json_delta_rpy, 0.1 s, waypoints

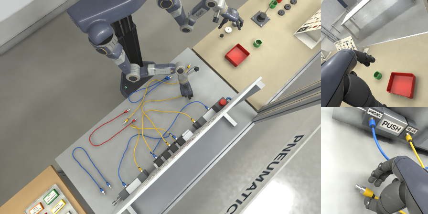R 505 61 871, 8 12 -99, 91 -41 3, 27, tips 15 26 124, 24 68 125, 6 68 126, -10 40 66, -21 39 59. L 411 453 1152, 16 13 -98, -77 -60 -21, 96, tips 15 12 123, 24 -106 124, 6 -106 125, -10 -40 66, -21 -39 60. Base. Camera 678 -373 2173, -17 16 -97, 68 74 0

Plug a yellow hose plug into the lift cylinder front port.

{"right": {"position": {"x": 0.2, "y": 0.5, "z": -16.4}, "rotation": {"roll": 0.1, "pitch": -0.1, "yaw": 0.0}, "thumb": {"thumb_x": -0.2, "thumb_y": -0.4, "thumb_z": 0.3}, "index": {"index_x": -0.1, "index_y": 1.1, "index_z": -0.2}, "middle": {"middle_x": 0.1, "middle_y": 1.3, "middle_z": -0.2}, "ring": {"ring_x": 0.0, "ring_y": -0.1, "ring_z": 0.0}, "little": {"little_x": 0.5, "little_y": 0.9, "little_z": -0.4}}, "left": {"position": {"x": -0.1, "y": -1.1, "z": 0.5}, "rotation": {"roll": 0.1, "pitch": -0.1, "yaw": 0.0}}, "base": {"forward": 0.1, "left": 0.0, "turn_left": 0.0}}
